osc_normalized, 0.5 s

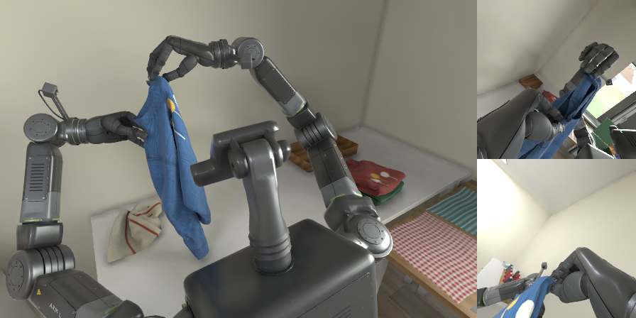R 481 52 530, 17 79 -58, 13 57 81, 0, tips 14 36 125, 21 51 126, 3 51 128, -13 47 121, -28 49 110. L 471 105 412, -80 -57 -17, -58 81 -1, 0, tips 15 -39 125, 21 -53 126, 5 -53 126, -12 -47 122, -28 -49 110. Base. Camera -148 180 675, 76 -39 -51, -48 -88 -5

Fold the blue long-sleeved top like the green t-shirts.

[0.035, -0.094, -0.009, -0.035, 0.026, -0.135, 0.99, 0.000, 0.000, 0.000, 0.000, 0.000, 0.000, 0.000, 0.000, 0.000, 0.000, 0.000, 0.000, 0.000, 0.000, 0.000, 0.039, -0.003, 0.037, 0.110, -0.215, 0.134, 1.00, 0.000, 0.000, 0.000, 0.000, 0.000, 0.000, 0.000, 0.000, 0.000, 0.000, 0.000, 0.000, 0.000, 0.000, 0.000, 0.000, 0.000, 0.000]
